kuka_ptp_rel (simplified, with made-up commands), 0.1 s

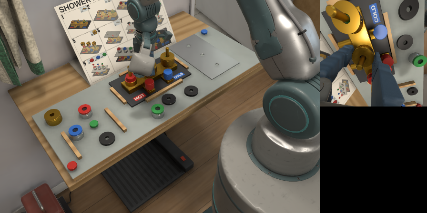R joints -5 39 108 -1 33 -52, 551 42 79, -1 -1 -100, -84 54 0, 51. Torso joints 185. Camera -152 469 773, 57 -38 -73, -58 -81 -4

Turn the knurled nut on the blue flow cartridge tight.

PTP_REL {A1 -0.27, A2 0.45, A3 -0.98, A4 0.32, A5 0.57, A6 12.93}
GRIP(40.2)
